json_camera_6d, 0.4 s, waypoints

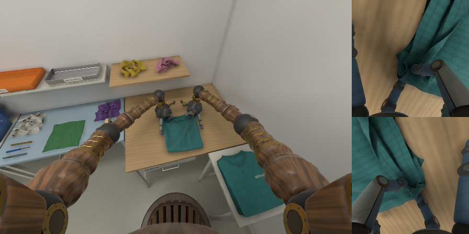R 139 0 1131, -8 65 76, 87 -33 37, 25, tips 0 -23 178, 143 0 160, 0 22 179, -144 0 160. L -89 27 1114, 9 62 78, 98 9 -19, 13, tips 0 15 174, 144 0 159, 0 -18 176, -145 0 158. Base. Head 0 52. Camera 1696, 0 -61 -79
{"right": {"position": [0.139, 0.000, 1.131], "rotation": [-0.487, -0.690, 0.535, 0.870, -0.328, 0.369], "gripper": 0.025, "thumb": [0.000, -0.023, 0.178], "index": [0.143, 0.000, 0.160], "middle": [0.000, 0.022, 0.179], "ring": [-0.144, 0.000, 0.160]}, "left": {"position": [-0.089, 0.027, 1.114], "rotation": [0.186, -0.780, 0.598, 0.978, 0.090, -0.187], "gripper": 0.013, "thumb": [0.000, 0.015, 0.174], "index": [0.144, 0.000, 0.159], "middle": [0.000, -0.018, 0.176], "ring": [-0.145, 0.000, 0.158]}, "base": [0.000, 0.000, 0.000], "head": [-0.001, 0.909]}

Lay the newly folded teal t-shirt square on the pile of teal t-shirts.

{"right": {"position": [0.139, 0.003, 1.133], "rotation": [-0.486, -0.690, 0.537, 0.871, -0.331, 0.363], "gripper": 0.000, "thumb": [0.000, -0.001, 0.166], "index": [0.139, 0.000, 0.163], "middle": [0.000, -0.012, 0.158], "ring": [-0.140, 0.000, 0.163]}, "left": {"position": [-0.086, 0.029, 1.117], "rotation": [0.187, -0.779, 0.599, 0.978, 0.092, -0.185], "gripper": 0.000, "thumb": [0.000, -0.004, 0.163], "index": [0.130, 0.000, 0.169], "middle": [0.000, 0.013, 0.154], "ring": [-0.131, 0.000, 0.170]}, "base": [0.000, 0.000, 0.000], "head": [0.000, 0.909]}
